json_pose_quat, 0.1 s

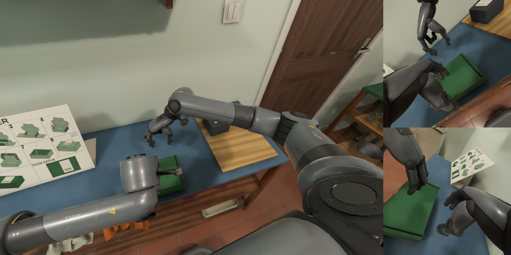R 552 -59 918, -12 3 -99, 27 96 0, 52, tips 17 13 124, 27 81 125, 6 81 124, -13 40 67. L 402 -4 915, -13 2 -99, -99 10 13, 73, tips 17 -2 124, 28 -91 125, 6 -91 125, -17 -92 121. Base. Camera 124 -28 1447, 63 -25 -73, -37 -93 0
{"right": {"position": [0.552, -0.059, 0.918], "rotation": [0.063, -0.135, -0.989, -0.008], "gripper": 0.052, "thumb": [0.017, 0.013, 0.124], "index": [0.027, 0.081, 0.125], "middle": [0.006, 0.081, 0.124], "ring": [-0.013, 0.040, 0.067]}, "left": {"position": [0.402, -0.004, 0.915], "rotation": [0.043, 0.671, -0.739, -0.051], "gripper": 0.073, "thumb": [0.017, -0.002, 0.124], "index": [0.028, -0.091, 0.125], "middle": [0.006, -0.091, 0.125], "ring": [-0.017, -0.092, 0.121]}, "base": [0.000, 0.000, 0.000]}

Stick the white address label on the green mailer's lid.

{"right": {"position": [0.552, -0.061, 0.917], "rotation": [0.063, -0.135, -0.989, -0.009], "index": [0.026, 0.081, 0.125]}, "left": {"position": [0.401, -0.005, 0.915], "rotation": [0.043, 0.671, -0.739, -0.052], "middle": [0.006, -0.092, 0.125], "ring": [-0.016, -0.092, 0.121]}, "base": [0.000, 0.000, -0.049]}
